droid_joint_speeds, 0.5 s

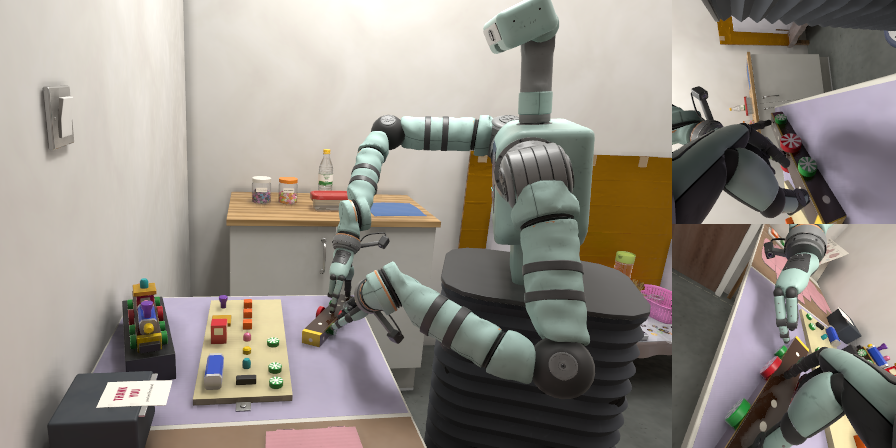R joints 98 20 -111 92 78 -19 28, 392 112 38, 0 0 -100, 13 99 0, 58, tips 13 -11 103, 13 82 105, 6 36 62. L joints -12 31 -1 129 82 -68 -76, 365 221 47, 71 -5 -71, 3 100 -3, 18, tips 13 -18 104, 13 -61 105, 5 -36 61. Torso joints 260. Base. Camera 145 1145 517, 24 -93 -27, -96 -26 5

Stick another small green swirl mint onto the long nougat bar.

[0.00, 0.00, 0.00, 0.00, -0.01, -0.01, 0.01, 0.33, 0.000, 0.000, 0.000, 0.000, 0.000, 0.000, 0.000, 0.000, 0.000, 0.38, -0.15, 0.20, -0.24, -0.51, -0.07, 0.62, 0.76, 0.000, 0.000, 0.000, 0.000, 0.000, 0.000, 0.000, 0.000, 0.000, 0.000, 0.000, 0.000, 0.000]
